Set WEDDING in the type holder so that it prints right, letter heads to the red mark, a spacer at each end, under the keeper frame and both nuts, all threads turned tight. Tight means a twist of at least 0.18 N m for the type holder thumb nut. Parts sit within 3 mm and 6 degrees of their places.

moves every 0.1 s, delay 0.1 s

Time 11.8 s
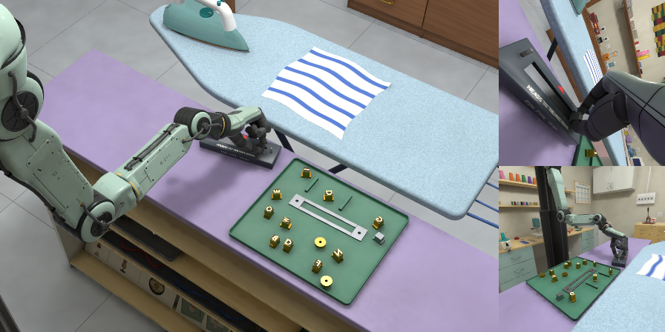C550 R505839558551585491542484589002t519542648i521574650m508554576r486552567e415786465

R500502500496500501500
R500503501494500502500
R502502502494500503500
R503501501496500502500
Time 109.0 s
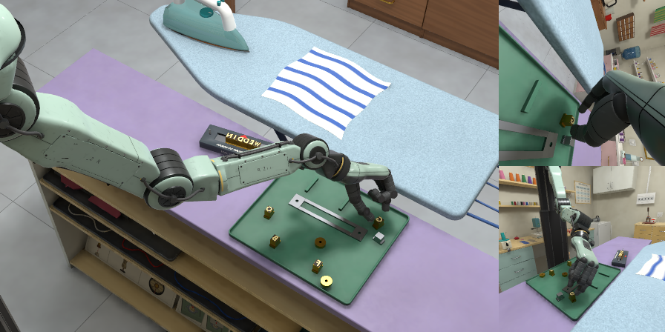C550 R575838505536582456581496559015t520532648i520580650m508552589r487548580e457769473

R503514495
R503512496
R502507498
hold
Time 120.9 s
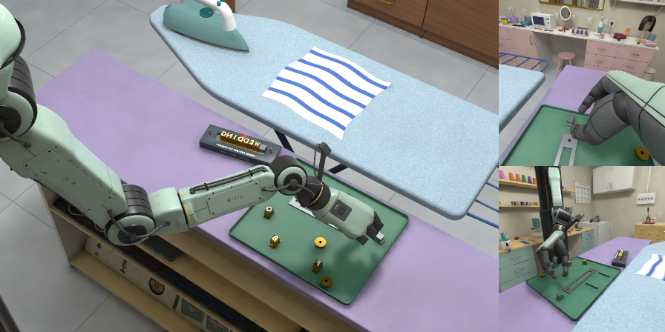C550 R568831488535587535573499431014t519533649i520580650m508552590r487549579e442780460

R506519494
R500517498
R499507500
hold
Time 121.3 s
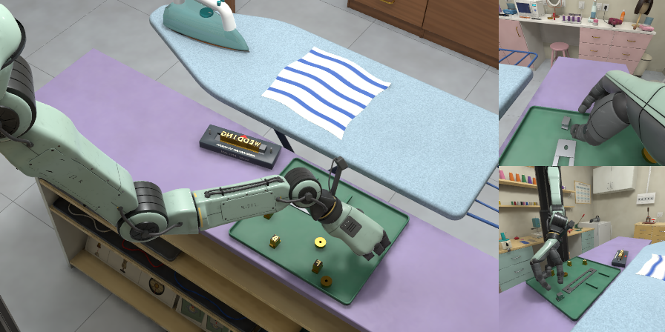C550 R570838485534587537569503428014t519533649i520580650m508552590r487549579e445778460

hold
hold
R504504504
R507509508500501500500
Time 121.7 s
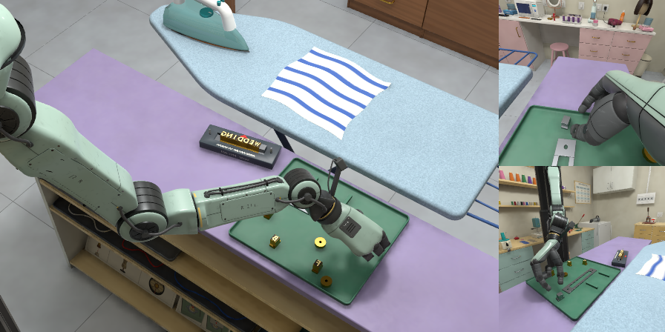C550 R571839486534587537569503428014t519533649i520580650m508552590r487549579e446778460

R509510510
R508510510
R507508508
R505506505
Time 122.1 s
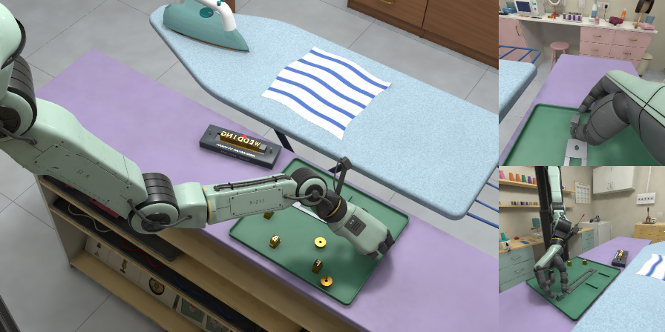C550 R575843490534587536569503428014t519533649i520580650m508552590r487549579e451775463

R502503503
hold
hold
Rt500501500i500497500
Rt500505500i501493500
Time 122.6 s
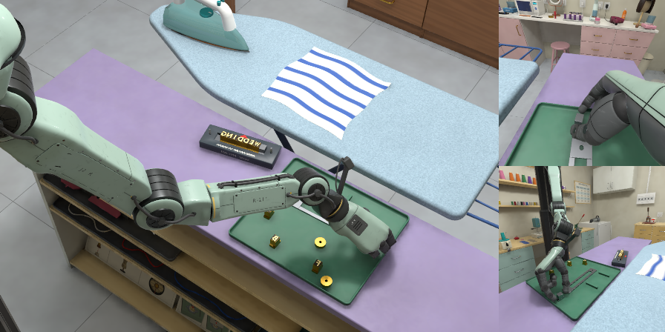C550 R575844491534587536569503428014t519533649i520580650m508552590r487549579e453774464

hold
Rt500505500i501493500
Rt500504500i501493500
Rt500505500i500498500
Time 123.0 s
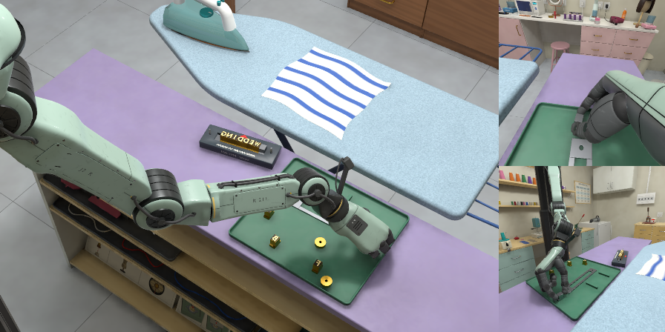C550 R575844491534587536569503427006t520538649i521573651m508552590r487549579e453774464

Rt500505498i501493497m500500499
Rt501512496i502487495m500500496r500500497
Rt502516494i503482493
Rm500500496r500500496
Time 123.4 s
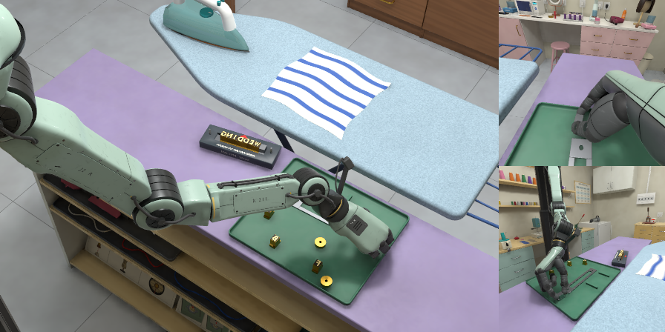C550 R575844491534587536569503427004t519539648i521571650m508552587r487549578e453774464

Rt502516495m500500496r500500497
Rm500500496r500500497
Rm500500496r500500497
R500498500i503484495m500500496r500501497
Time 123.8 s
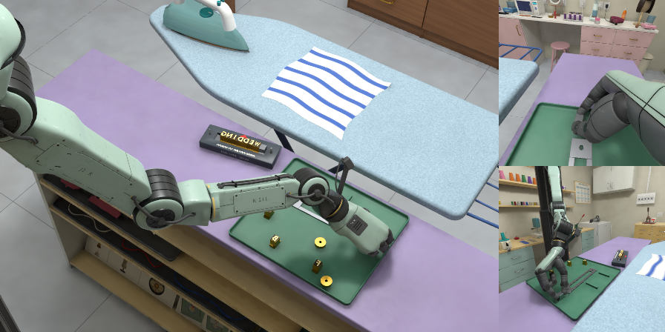C550 R575844491534587536569503427003t520539648i521570650m508552582r487549574e453774464

R501487500
R499476500m500500496r500501497
R493471505500497498500
R485472511499493496500m500501497r500501497
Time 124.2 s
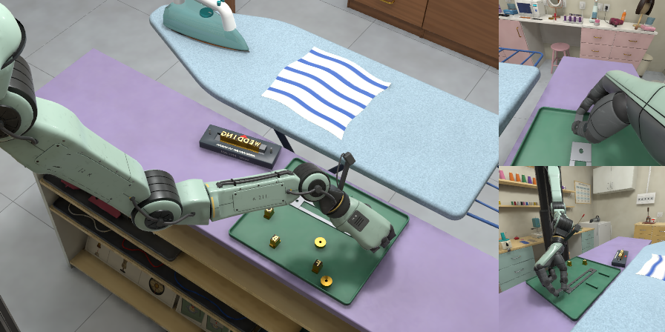C550 R575837491535587536569503428003t519539648i522570650m508553578r487550570e449776463

R477478518498489493500
R470486523498485491500
R466490525499484490500
R466490526499484490500
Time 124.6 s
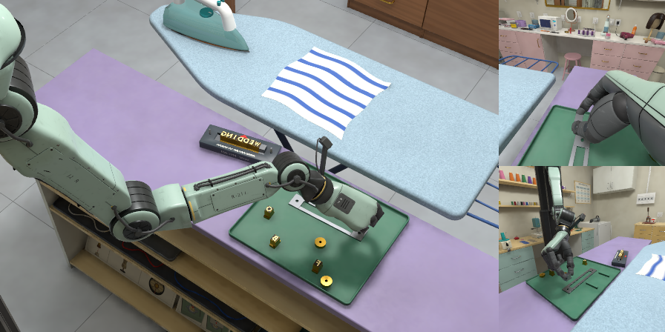C550 R564828499537584540581492442004t519539648i522570650m508554576r487551568e434783460

R466491527498484490500
R466492527498483490500
R466493527497483492500
R465494528497483493500
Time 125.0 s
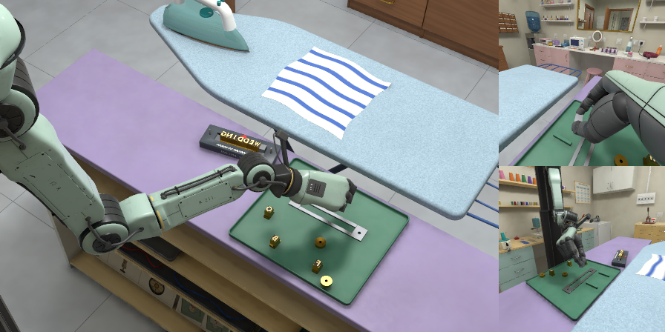C550 R549824511538580546590478463004t519539648i522570650m508554576r487551568e420787456

R465496528498482494500
R465498528498481495500
R465499528498481496500
R466500528498481496500
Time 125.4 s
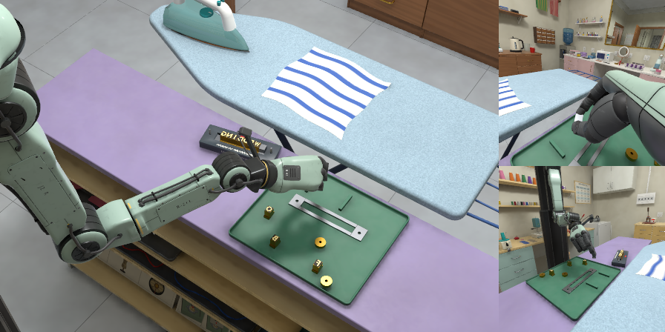C550 R534822524532579552594468490004t519539648i522570650m508554576r487551568e411788453

R466500528498481497500
R466501528498481498500
R467500528498481498500
R467501527497481499500
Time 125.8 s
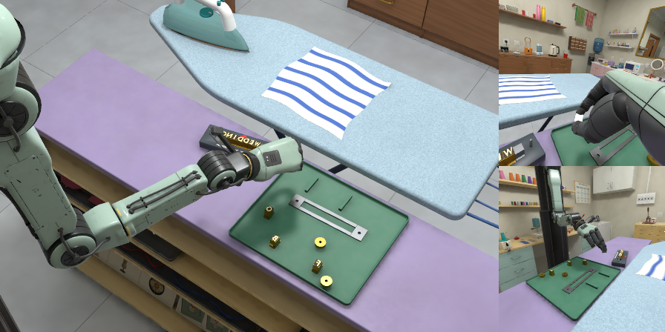C550 R519822537521580556592464517004t519539648i522570650m508554576r487551568e407789451

R468502527496481501500t503516495r500501499
R469502527496481502500
R471502526496481503500
R472502525495481504500
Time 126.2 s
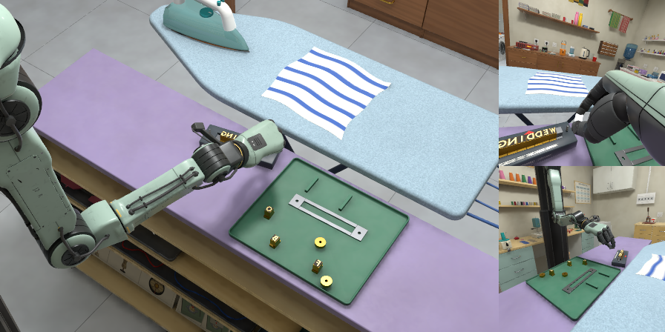C550 R504822549505584554583466544004t520539648i522570650m508554576r487552567e408789452

R474502524495482505500
R475503523494483506500
R476503523494483507500
R477503523495483508500
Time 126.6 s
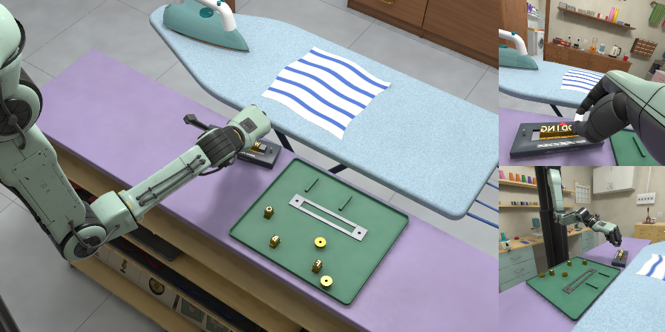C550 R492824559486588545570477567004t520539648i522570650m508554576r487552567e415788458

R478504522495483509500
R478504521496483509500
R480507519497485508500
R484510515498488507500
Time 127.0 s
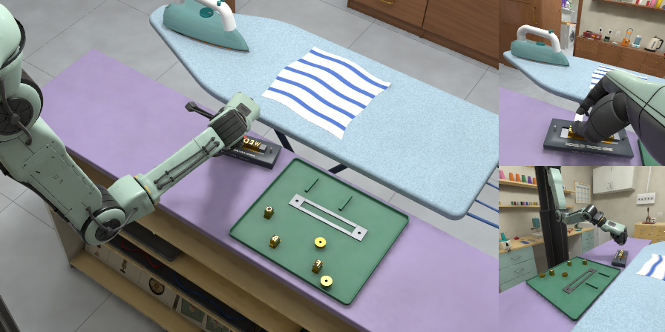C550 R481826568465588534553489584004t520539648i522570650m508554576r487552567e424785467

R491516509499493505500
R498519503
R500513500
hold
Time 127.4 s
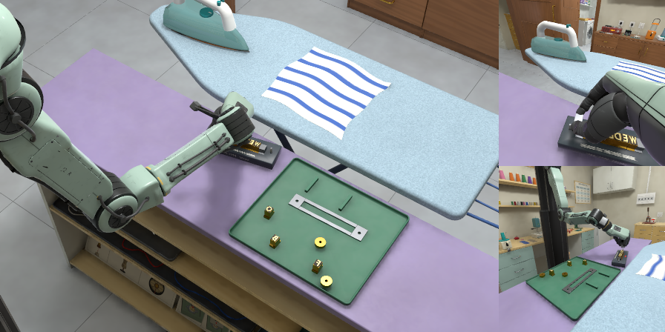C550 R477832571458586529546493589004t520539648i522571650m508554576r487552567e427783469

hold
hold
R501504500499501499500
R501509500
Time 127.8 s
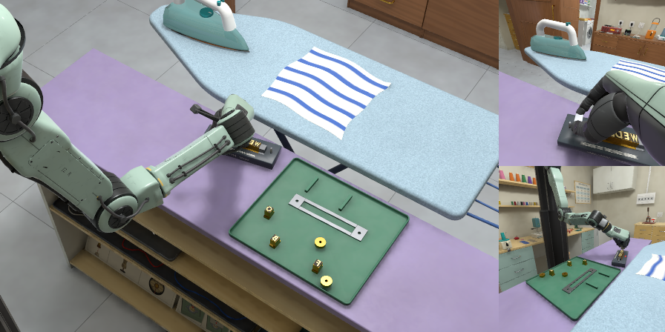C550 R477833571458586529546493588004t520539648i522571650m508554576r487552567e427783469

R501510500500501500500
R502508500500502500500
R504505498
R504503498
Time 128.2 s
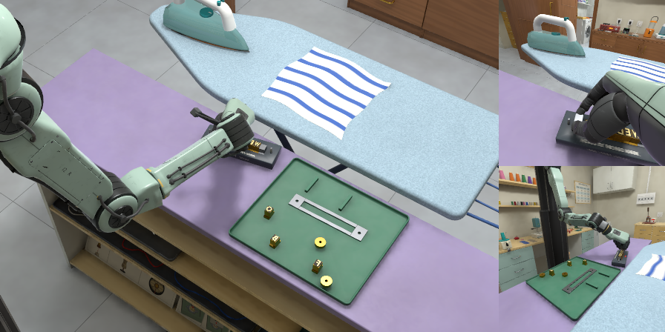C550 R478837571459586529548493587004t520539648i522571650m508554576r487552567e427783469

R502502499t504516495
R500502500
R500502500
R500502500
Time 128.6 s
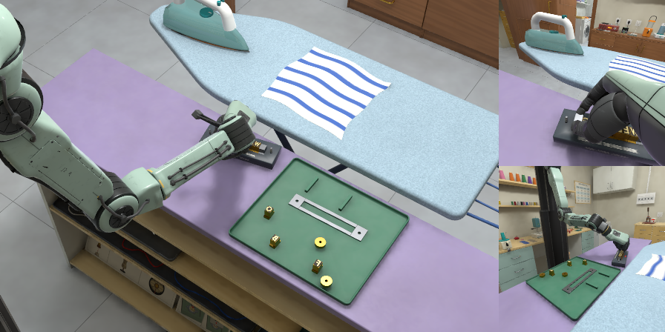C550 R479838571459586529548493587004t522539648i522571650m508554576r487552567e427783470

R500502499
R499501498
hold
R500500499498500501500
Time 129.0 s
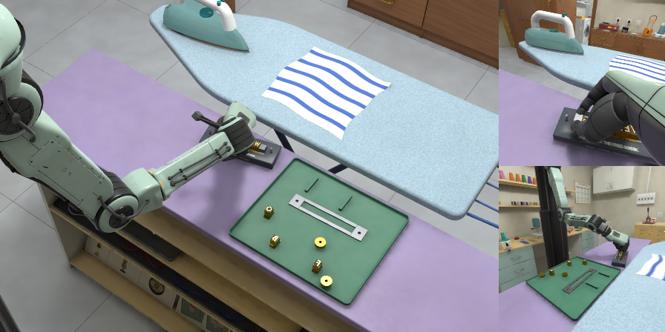C550 R479839570459586529548493587004t522539648i522571651m508554576r487552567e427783469

R500501500496500502500
R500503501494500502500
R500503502494500502500t501515496i502483494
R501502502496500502500
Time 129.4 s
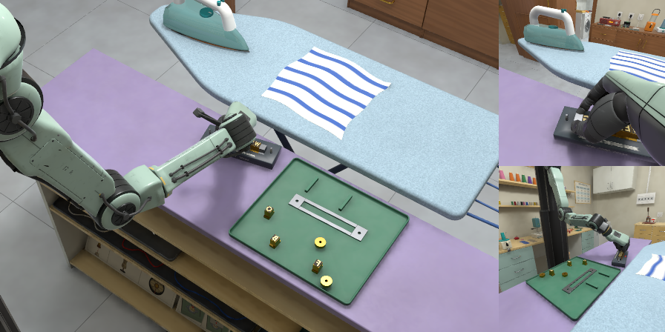C550 R479840571457587524549500587004t521540648i522571651m508554576r487552567e429782472

R500501501498500501500
R500501500
hold
hold
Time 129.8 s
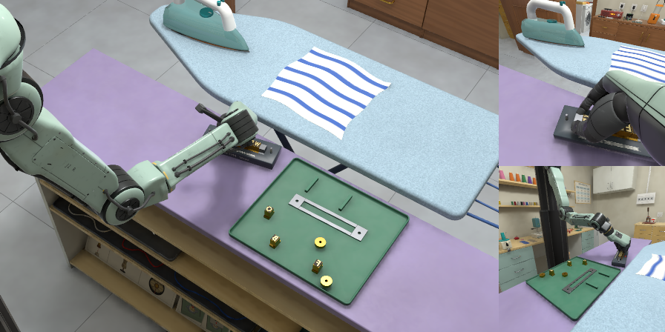C550 R479840571456587522549503587004t521539649i522570650m508554576r487552567e430782473

Rt501508498i501492498
Rt500501500i500501500
Rt500499500
Ri500501500
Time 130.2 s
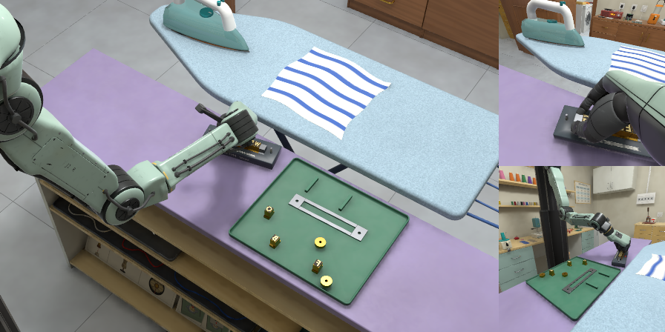C550 R479840571456587522549503587006t520537649i522571651m508554576r487552567e430782473

Rt500500499
Rt500499500i499502500
Rt500496500i499506500m500500501r500500501
Rt500493500i498511500m500500502r500498506
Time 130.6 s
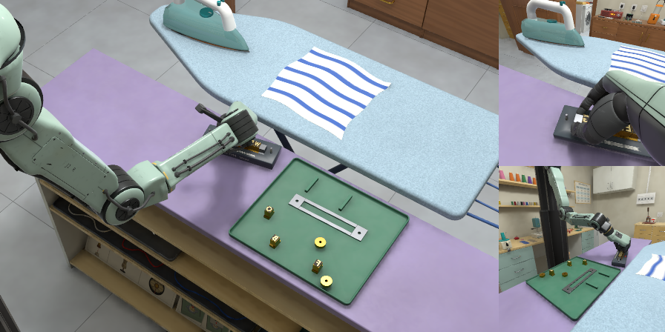C550 R479840571456587522549503587008t520535649i522572650m508554576r487552567e430782473

Ri498512500m500499509
Rt499497500i498510500m500499506r500499506
Rt499501500i498507500m500497506r500499506
Rt499503500m500499505r500499506
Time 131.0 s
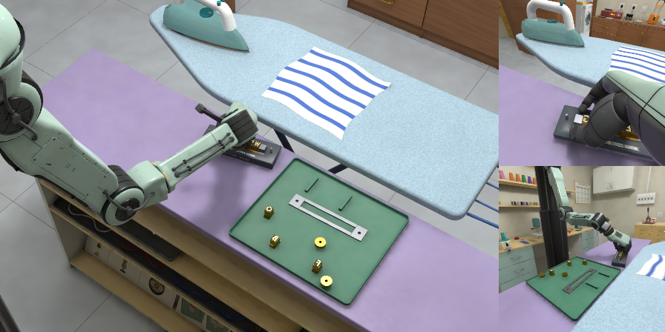C550 R479840571456587522549503587017t520530649i520581649m508552583r487550575e430782473

Rm500499504
Rr500499502
Rt501505499i500499500m500502502
Rt501511497i501491498m500502499r500500497
Rt501516496i502485497m500500496
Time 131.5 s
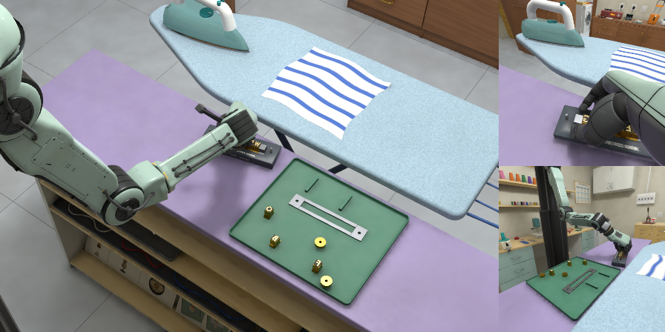C550 R479840571456587522549503587013t520535648i520582649m508552588r487548579e430782473

Rm500500496r500500496
R500500501t500510497i501492498m500500496r500500497
Rt500504499i500499500m500500496r500500497
R500494501t500500501i500503501r500500497
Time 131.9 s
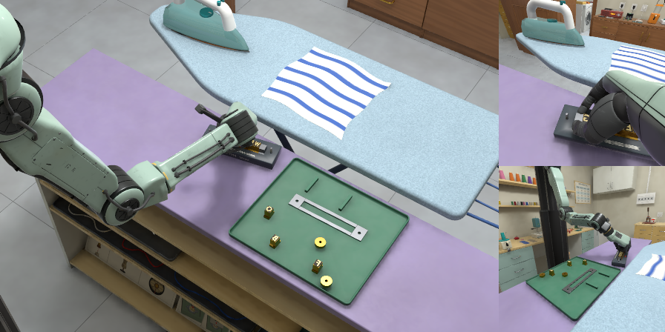C550 R479840571456587521549503587003t520541647i521573648m508552583r487549574e430782473

R500482501t500499501i499504501m500500496r500501497
R500474501i500502501m500501498
R500474500t499492501i499504501m500501507r500499507
R500482499m500500509r500499507
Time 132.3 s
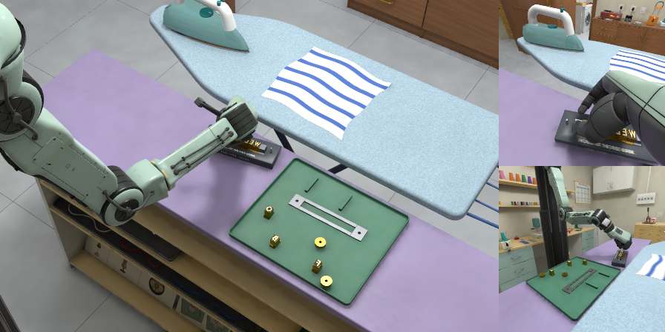C550 R479832571456587522549503587006t520540648i521577649m508552579r487549571e429782472

R500492500t500494501r500499507
hold
Rm499500503
hold
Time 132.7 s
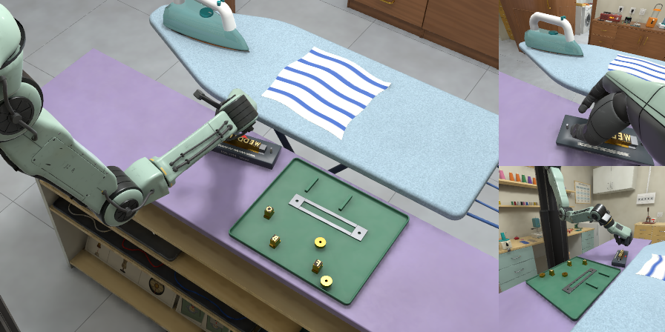C550 R479829571456587522549503587015t519532649i520580650m508552587r487548579e429782472

Rt500499500i500502501
Rt500490502i499513503
Rt500475502i499527502
Rt500462499i499536498
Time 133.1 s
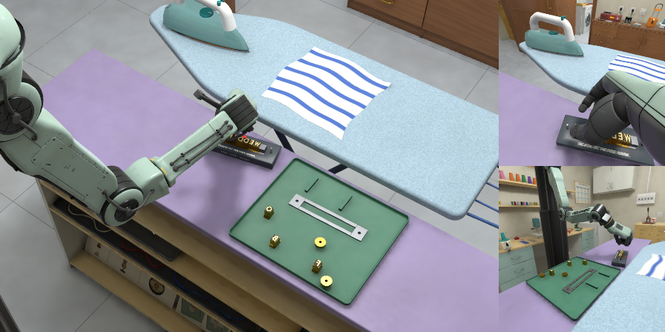C550 R479829571456587522549503587024t519527650i520588652m508552590r487548579e429782472

Rt500468498i500528497
Ri501518496
Rt500490498
Ri500504499
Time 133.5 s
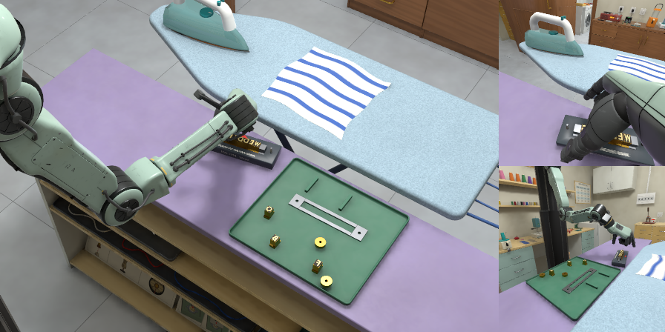C550 R479829571456587522549503587078t519491649i520623649m508552590r487548579e429782472

hold
hold
R507497493503501498500t500502501i500492502
R514494485507502497500t500505501i500488502
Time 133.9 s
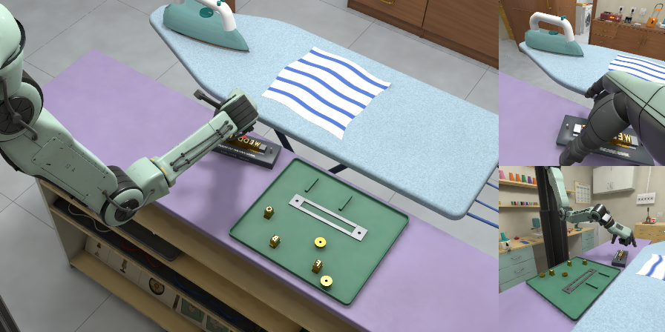C550 R479829571456587522549502587082t519487648i520625648m508552590r487548579e429782471

R521492477511504495500t500509501i500489501
R527491471513505493500t500511501i500492500
R530491468514505491500t500509500i500492499
R532492467513506489500t500507499i500491500
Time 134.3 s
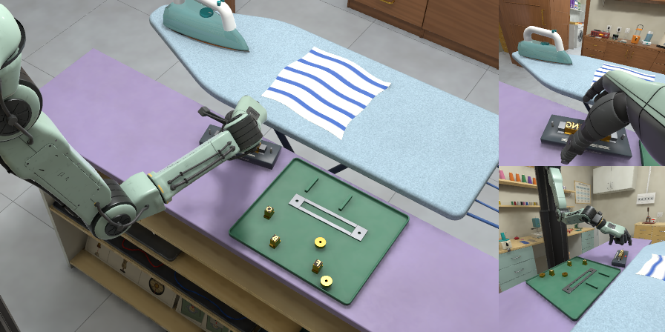C550 R490825560466586539553483583064t519499651i520611650m508552590r487548579e425785462

R533493466511506487500t500504498i500490495
R533495466508506485500t500507500i500489490
R532497468505506484500t500508499i501490485
R530499470503506483500t500509495i502491485
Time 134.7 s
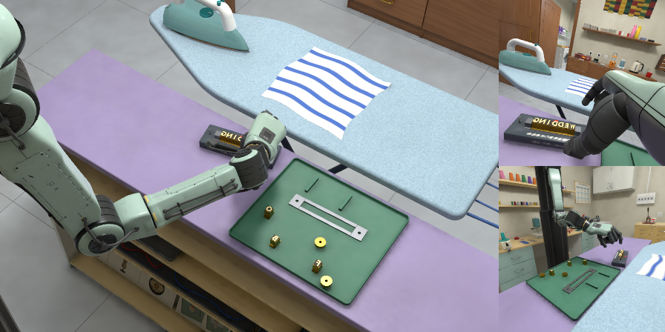C550 R505822546488584554554460574049t520506649i520596642m508552590r487548579e420787455

R531500470500506483500t501511488i501497492
R532503469497506484500t502511482i501498496
R534506468493506487500t500506489
R536509469488505492500t501503491
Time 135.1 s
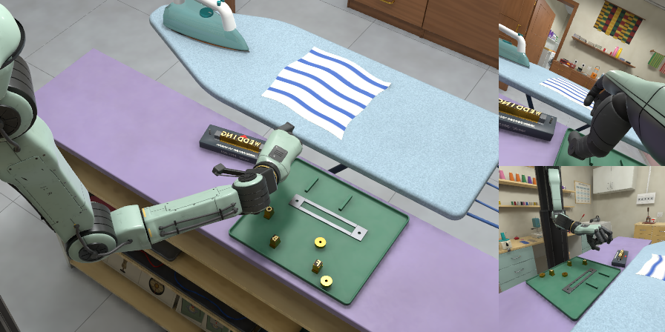C550 R520822532514584552549448570031t521521634i522590631m508552590r487548579e420787453

R534511473485503498500t500500501i500499499
R530512477483502503500t500504501i500496499m500500498r500501498
R526513480482501506500t500502498i500499500m500501500r500501500
R523512484483501508500t500502498i500498500m500500499
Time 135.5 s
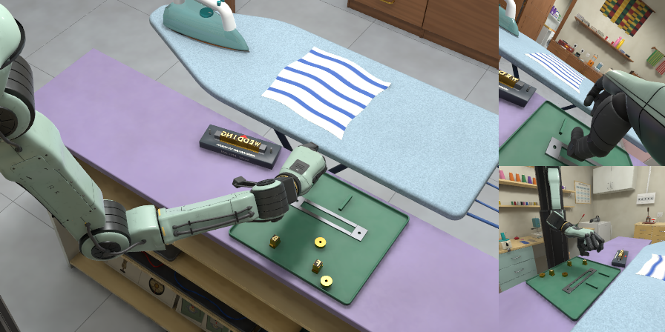C550 R534828519516593532551465578027t521523632i522587630m508552589r487548578e432784455

R521511485483501508500t501500497i500502501m500500501
R520511486483501508500
R517514489486501507500
R513516491489500505500
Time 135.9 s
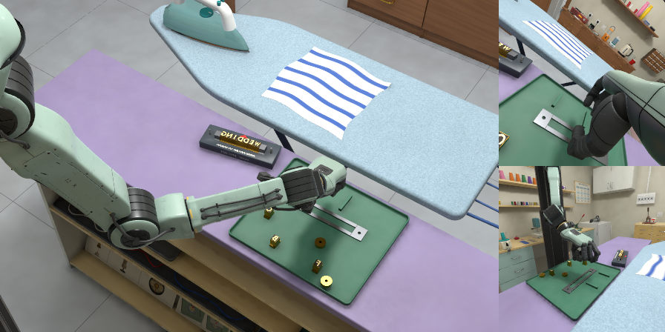C550 R543834512504600508555491583027t522524629i522588631m508552590r487549579e446778459

R507519494493500503500
R503519498
R500512500
R500503500
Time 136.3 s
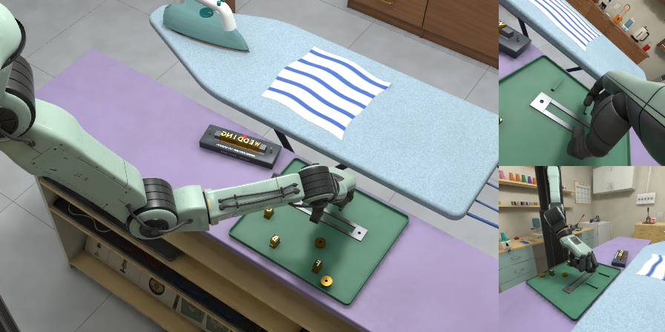C550 R545842509499600500555501584027t522524629i522589631m508552590r487549579e450776460

hold
hold
R500506500
R499511500
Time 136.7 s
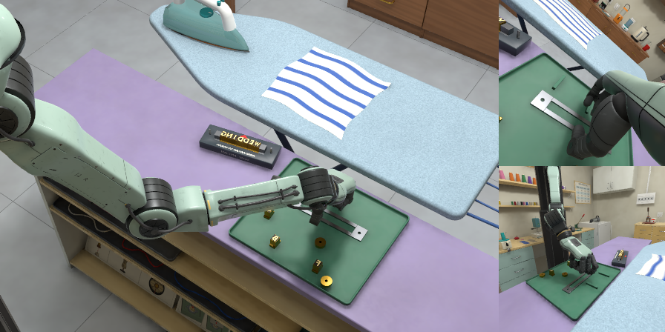C550 R545843509500600500555500584027t522524629i522589631m508552590r487549579e450776460

R499513500
R500513500
R500512500
R499510500
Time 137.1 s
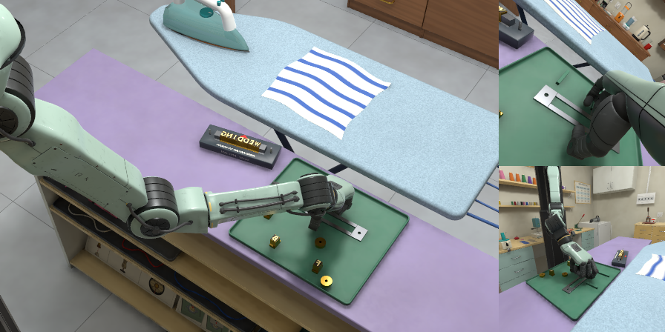C550 R545849509499600500555501584027t522524629i522589631m508552590r487549579e451775460

hold
R500502500
R500501500t500502500i500498500
Rt500505500i500495500
Rt500509500i501492500
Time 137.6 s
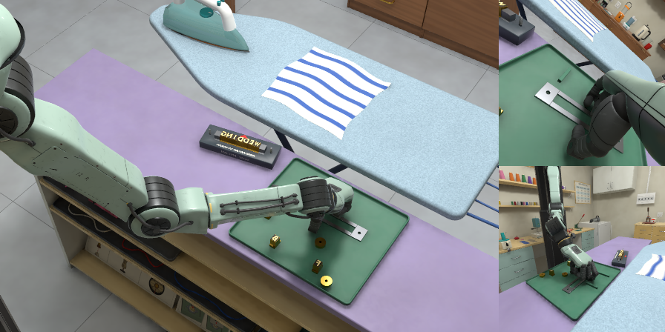C550 R545850509500600500555500584026t522525629i522588630m508552590r487549579e451775460

Rt500510500i501489500
Rt500506500i500499500
Rt500499499i500499499m500500499
Rt501500498i501497498m500500496r500500497
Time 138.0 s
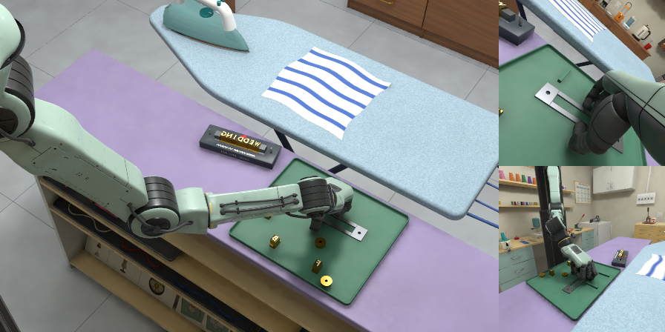C550 R545850509500600500555500584018t522531630i523583631m508552590r487549579e451775460

Rt501501498i501495498
Rm501500496r500500496
Rt500503499m501500497r500500497
Rt500503499i500495499m500500497r500501497
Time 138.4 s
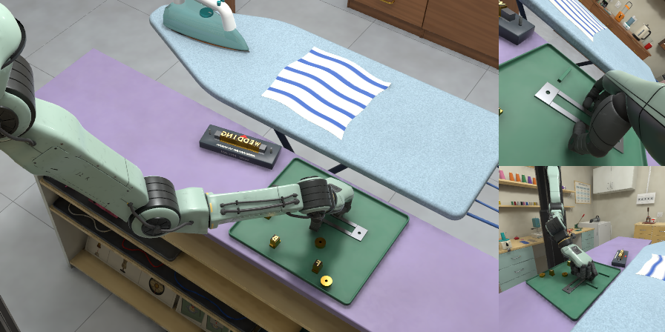C550 R545851509500600500555500584018t523530628i523582630m508552585r487549576e451775460

Rt500504499m500500497
Rt500505499i501494499r500501498
R500499500i501493498m500501497r500500498
R500498500t500507498i501492498r500500497
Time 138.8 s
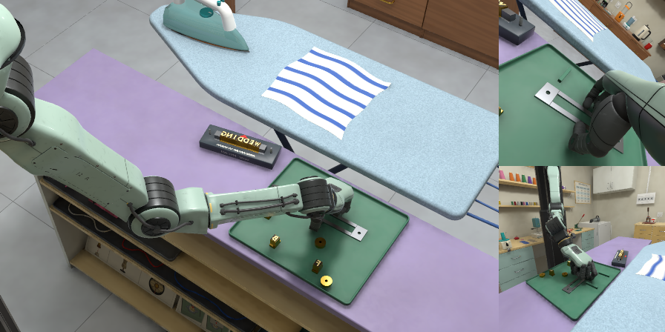C550 R545850509500600500555500584018t522530629i523582630m508552582r487550573e451775460

R500497500
R500495500t501509497i502491497m500500498r500501498
R500494500
R500494500t501510496i502490496m500500497r499501498
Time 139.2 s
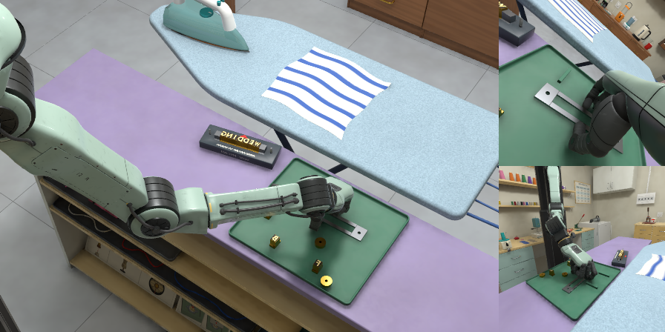C550 R545849509500600500555500584018t522530629i523581631m508553579r487551570e451776460

R501492500
R500487500
R500482500
R499480501
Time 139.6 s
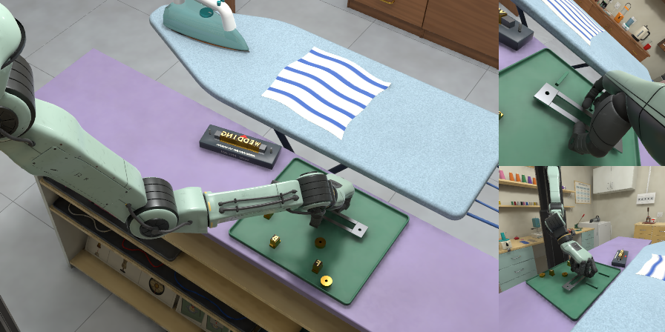C550 R545845509500600500555500584018t523530629i524581631m508553577r486551568e450776460

R498480502
R495480505
R490480510500499500500
R482478519500498500500
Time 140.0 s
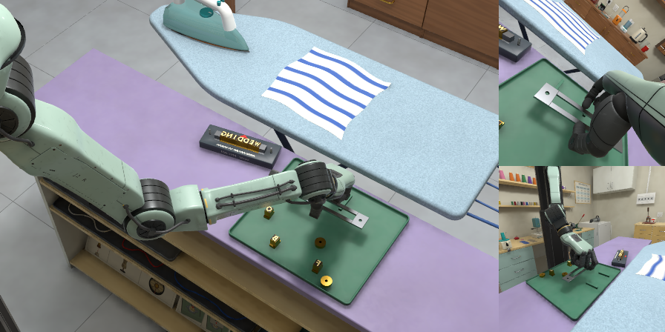C550 R543836511500600500555500584018t523530629i524581631m508553576r486551568e447777460

R475475527500497500500
R469475531500497500500
R467478533500497500500
R465484535500496501500
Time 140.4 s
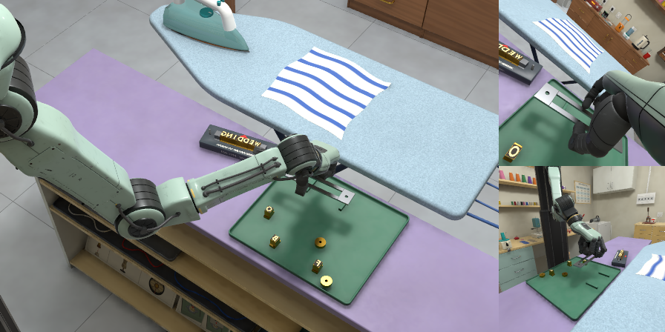C550 R532826523501600500551500586018t523530629i524581631m508553576r486551568e440780463

R464488537500496501500
R463494537500496501500
R464499537500496500500
R464503536500496500500
